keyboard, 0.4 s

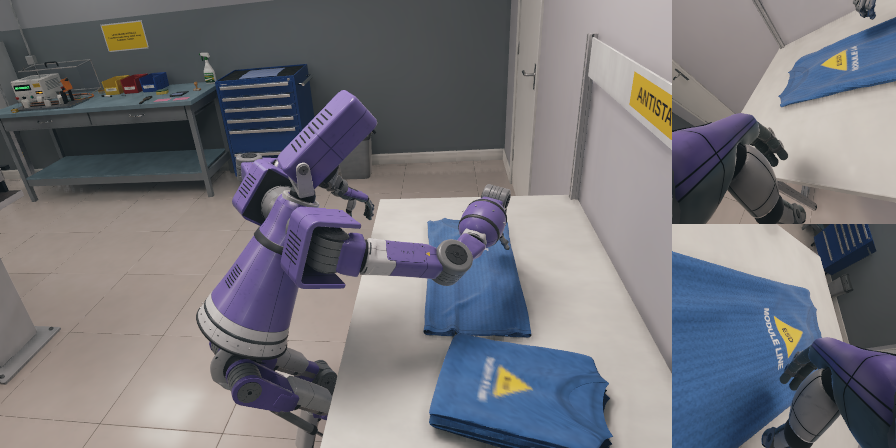R 423 850 1384, 45 89 -4, -34 21 92, 58, tips 15 11 124, 21 83 125, 4 83 125, -13 84 122. L -6 837 1619, 0 100 -1, -89 0 -46, 57, tips 15 -11 124, 21 -83 125, 4 -83 125, -13 -83 121. Base. Camera 939, -5 46 89, 99 11 0

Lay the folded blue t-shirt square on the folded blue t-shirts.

R> d8 f1 s15 i7 e20 j15
